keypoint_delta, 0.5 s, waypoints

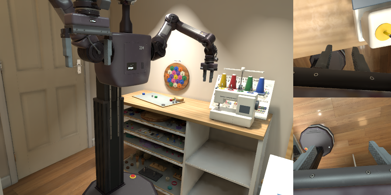R -158 50 570, 0 100 0, -69 0 -73, 110. L 438 230 1408, 1 100 0, 59 -1 -81, 41. Base. Camera 1251, 1 25 97, 100 -3 0

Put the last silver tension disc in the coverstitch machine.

R500500500501500500501500500 L375629584499500500499499500 B500500500
